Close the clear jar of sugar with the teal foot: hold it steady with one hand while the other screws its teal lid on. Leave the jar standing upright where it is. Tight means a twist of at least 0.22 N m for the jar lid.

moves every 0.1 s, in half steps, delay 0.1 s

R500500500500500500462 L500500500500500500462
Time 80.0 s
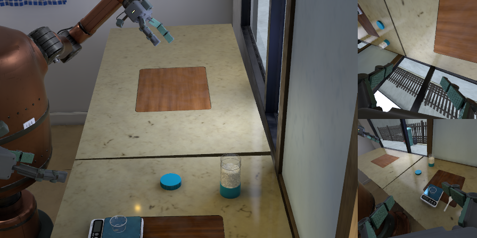C530 R416681511562555556571491431138e313705477 L484676696562565457530530590138e382693737

R507500502 L500508485497496503500
R516502508500502500500 L501520463491490506500
R531506517500506500500 L503536429484484510500
R543508524500508500500 L504548402477478516500
R550510529502510501500 L503554382473472517500
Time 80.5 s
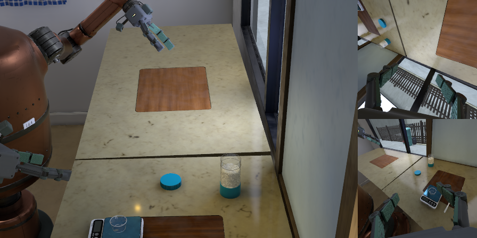C530 R421682513563555554570491429101e316705477 L485681685562566457520539590103e382695736

R555512530502510501500 L503556371470470520500
R557512529502510500500 L504554367470468520500
R557512529500510500500 L503550365470470520500
R557512529500510500500 L505548363470470520500
R557512529500510500500 L504546361468470520500
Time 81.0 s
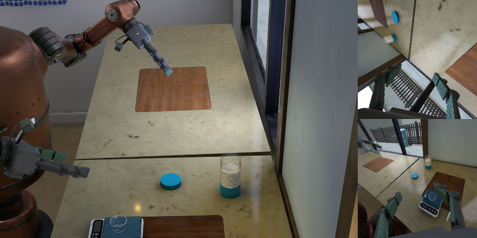C530 R431684519566555551565492425100e323705479 L486691662563565458497556583100e390698735

R557512529502510500500e541508517 L504546361470468522500
R557514529502510500500 L504542361471468526500e628502476
R557514529502512500500 L504542359479468532500
R557514529500512500500 L502542359486468543500
R557514529502510500500 L503542361494466551500
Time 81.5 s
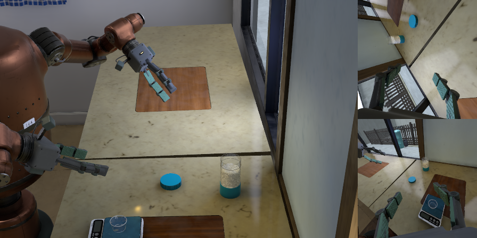C530 R443687525569555547560493420100e331706482 L487700634559570459469566568100e417696730

R557514529502510500500 L503540363501464555500
R552514526502508500500 L502536378505464552500e707358403
R543510522502508500500 L502530399507468544500
R535508518500508500500 L502526415507470535500e621366416
R531506517 L500524426504474532500e593390417
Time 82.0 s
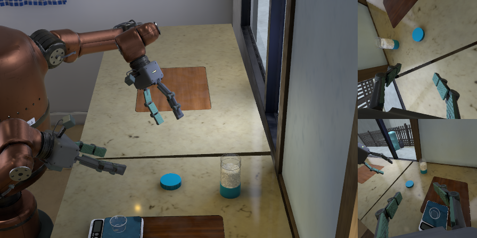C530 R453689529572555543555494417100e338706485 L487708610541587473435549559100e456671713

R529508517500506500500 L501522430503476530500e580432414
R529510516 L504522433503476528500e571498404
R529508516502506500500 L502522432505478528500e568554392
R529506516 L501526428505476528500e563576381
R536510520502508500500 L500536409510472533500e566580358
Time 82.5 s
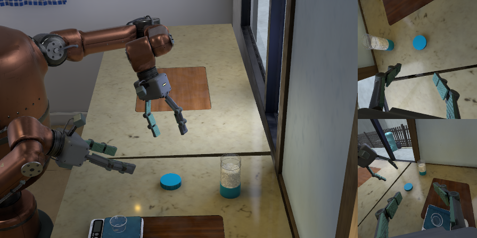C530 R459691533573555541552494415100e342706487 L488713596525595483417531546100e471669694

R544514520502508500500 L500544393514464538500e564564336
R547514523502508500500 L499552387516462539500e556538336
R547514521502508500500 L499554395517464535500e543512351
R538510519500508500500 L498548416515470527500e531494383
R527508516 L497540439513476519500
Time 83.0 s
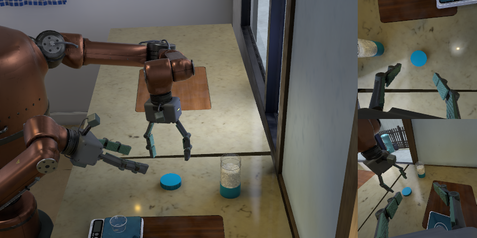C530 R467694537575554537547495412100e348706491 L488722577505600497404506528100e481677664

R517504510 L499526463507484513500
L500514482
L498506492500496502500
L500500498
hold
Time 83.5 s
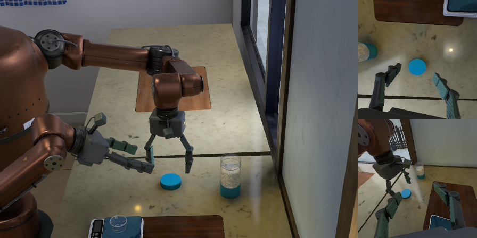C530 R470694538576554536546495411100e350706492 L488726573500600500402500521100e482678657

hold
L500516500500500500488
L500534500500500500476
L500550500
L501556498
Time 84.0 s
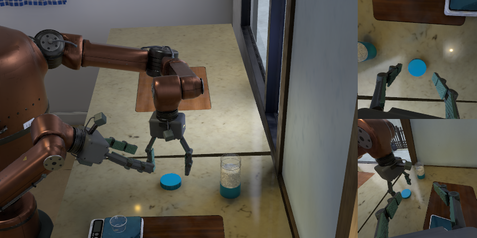C530 R470694538576554536546495411100e350706492 L488729572500600500402500521089e482679657

L502550500
L500538500
L500522500
hold
hold
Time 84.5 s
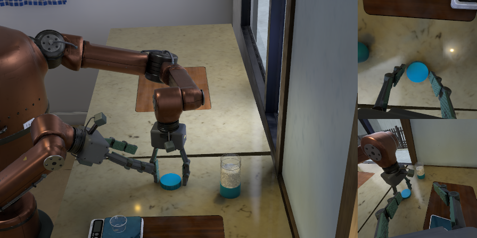C530 R470694538576554536546495411100e350706492 L488737572500600501402500521076e481682658

L498500500500500498477
hold
hold
hold
L500500500
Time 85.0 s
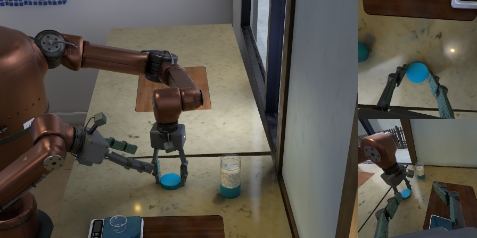C530 R470694538576554536546495411100e350706492 L488737572501600500402500521064e481682658

hold
hold
hold
L502476500500492500500
L504448499500484500500
L512414497498472500500
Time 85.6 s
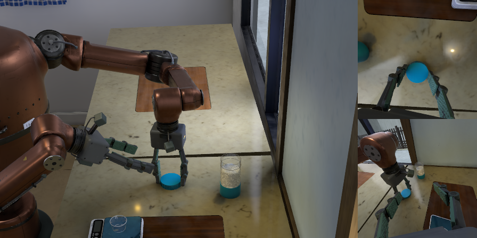C530 R470694538576554536546495411100e350706492 L489734572500600500402500518064e481681658

R503500503 L519392493500466500500e515442484
R522506513502504500500 L534382489500460500500e517422479
R549514525502510500500 L548382486500458500500e518414473
R582526539504516499500 L567390481500458500500e512454456
R605536550504520499500 L579400478500458500500e506496433
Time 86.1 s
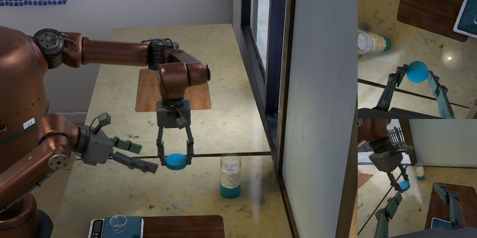C530 R476696541577554534543496410100e354706495 L496713570500600500400500492064e484669653

R621546556503522497500 L593414475500458500500e503510421
R626552557503522497500 L602430472500458500500
R625560555503522497500 L610444470502456500500
R620564552505522497500 L616458469501458498500e503444429
R610570545505522497500 L612472470501460498500e500442432
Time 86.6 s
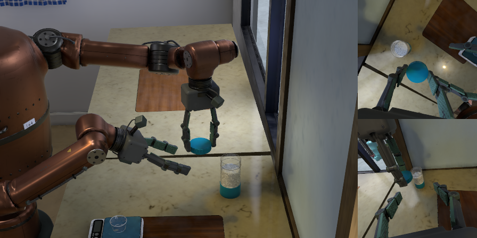C530 R500706552582552524530498405100e369705509 L516699565498600500407499464064e485666638

R596570536503520495500 L604486472499464496500e499448436
R574562525503518495500 L585500477499470496500
R553552516501514496500 L564508482499478496500
R533534508 L541510490499486496500
hold
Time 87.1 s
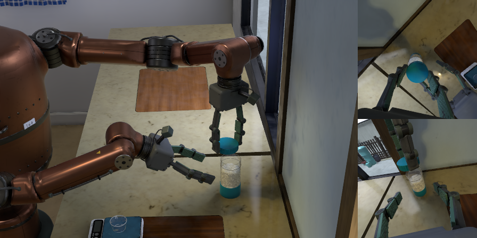C530 R515718557585550516519500402100e377705521 L532698560499600500416499446064e484658628

hold
hold
hold
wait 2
R526516504500500500486 L494508501497500497500e500526510
R554530509500500500472 L493516504492500494500e499554523
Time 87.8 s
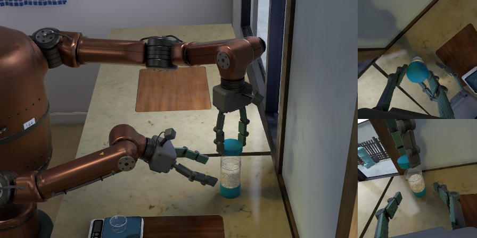C530 R516719557585550516518500402100e377705523 L533698560500600500416500445064e484659628

R578544516 L493524506487500491500e497580530
R585548518 L498526509485500491500e495582528
R572544517 L500524508488500493500e492572525
R554534511 L499518504490500494500
R532520506
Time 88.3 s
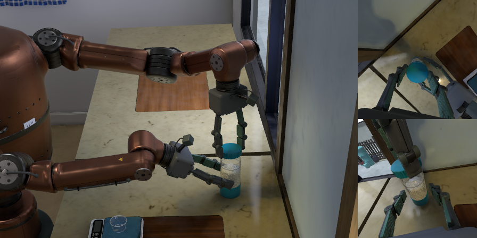C530 R530727560585550516519500402072e388694535 L532703561505600492416500445064e484673633

R517510502
hold
R500500500500502500475
hold
hold
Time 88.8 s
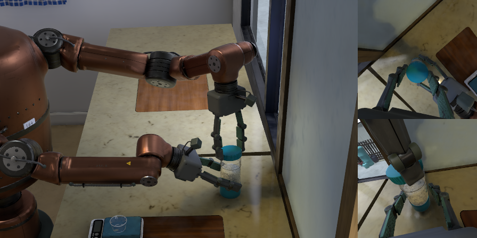C530 R533729560585550516518500402070e390691538 L532704561506599490416500445064e483674634

L498500500
hold
hold
hold
hold
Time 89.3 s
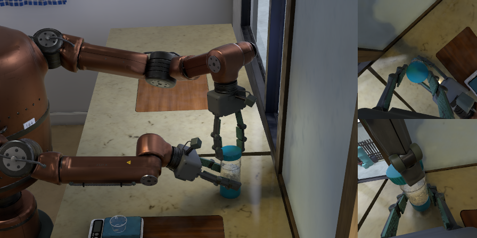C530 R533729560585550515518500402057e390691538 L532704561506599490416500445064e483674634

hold
hold
L498498499
R498498499
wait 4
L498502499
L498506499
L498512499
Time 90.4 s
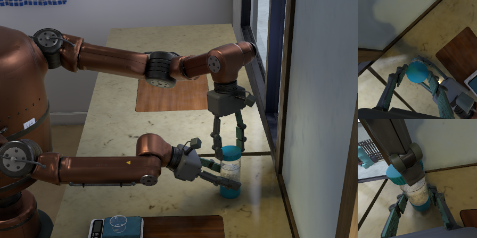C530 R533729560585550515518500402057e390692538 L532704561506599490416500445064e483674633

L500512498
L501510496
L502506493
L502506493502500501500
L502508493507500504500
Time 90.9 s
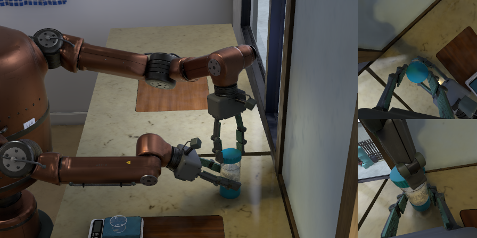C530 R533729560585550515518500402057e390692538 L532706560506599490416500445064e483675633

L501512496512500507500
L499514496515500509500
L500514498512500507500
L498512500510500506500
L498508500
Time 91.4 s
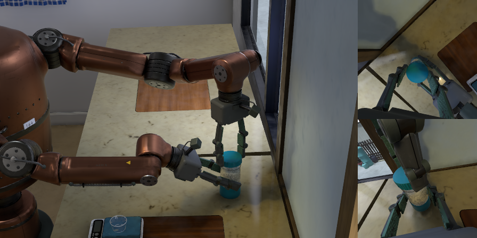C530 R533729560585550515518500402057e390692538 L533709560501600498416500445064e483672627

hold
hold
R500498500
hold
hold
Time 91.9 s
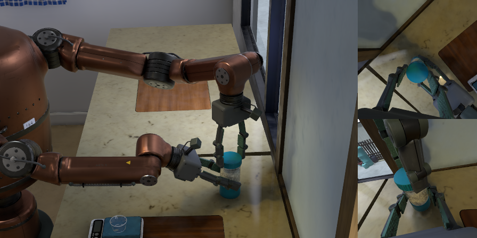C530 R533729560585550515518500402057e390692538 L533709560500600500416500445064e483671626

L498502500500544500500
L498502499500590500500
L498502499500628500500e507472513
L498502500500644500500
L500502500500648500500
